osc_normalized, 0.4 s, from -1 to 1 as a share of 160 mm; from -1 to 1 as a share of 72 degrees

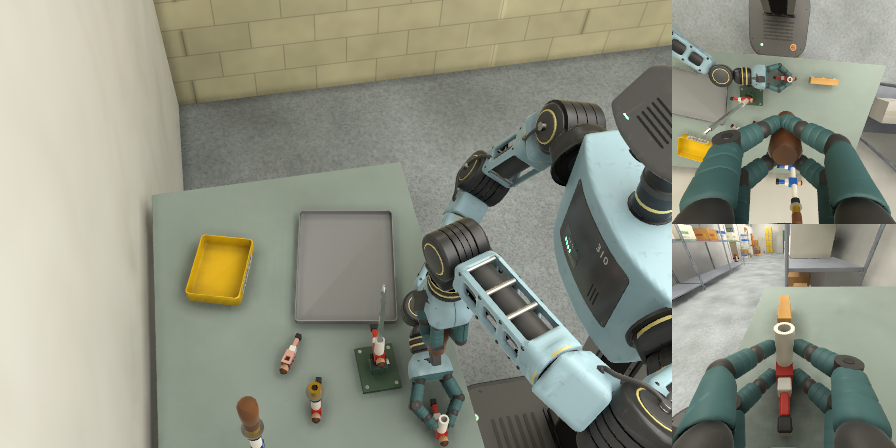R 339 78 42, -1 94 -34, 100 1 0, 14, tips 18 -14 130, 19 16 131, -19 15 130, -19 -14 130. L 379 73 395, 0 0 -100, -7 100 -1, 0, tips 21 3 127, 19 -8 130, -19 -5 128, -19 6 129. Base. Camera 615 596 1403, -9 -60 -80, -99 17 -1

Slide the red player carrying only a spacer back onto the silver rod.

[-0.020, -0.066, 0.526, 0.000, 0.000, 0.000, 1.00, 0.000, 0.000, 0.000, 0.000, 0.000, 0.000, 0.000, 0.000, 0.000, 0.000, 0.000, 0.000, 0.000, 0.000, 0.000, 0.000, 0.000, 0.000, 1.00, 0.000, 0.000, 0.000, 0.000, 0.000, 0.000, 0.000, 0.000, 0.000, 0.000, 0.000, 0.000, 0.000, 0.000, 0.000]
